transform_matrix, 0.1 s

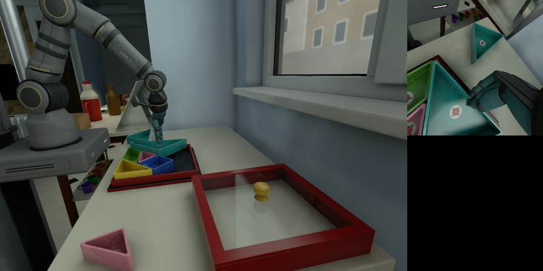R 393 10 856, 0 -41 -91, -3 91 -41, 1, tips 12 32 105, 17 45 105, 4 46 105. Base. Camera 438 -730 1089, 16 94 -29, 98 -18 -5
matrix: -1.000 -0.027 -0.002 0.393 -0.024 0.910 -0.414 0.010 0.012 -0.414 -0.910 0.856; gripper: 0.001; thumb: 0.012 0.032 0.105; index: 0.017 0.045 0.105; middle: 0.004 0.046 0.105
base: 0.000 0.000 0.000

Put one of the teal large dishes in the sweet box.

matrix: -1.000 -0.027 0.000 0.391 -0.024 0.909 -0.417 0.012 0.012 -0.416 -0.909 0.845; gripper: 0.000; thumb: 0.013 0.044 0.101; index: 0.017 0.038 0.102; middle: 0.004 0.042 0.103
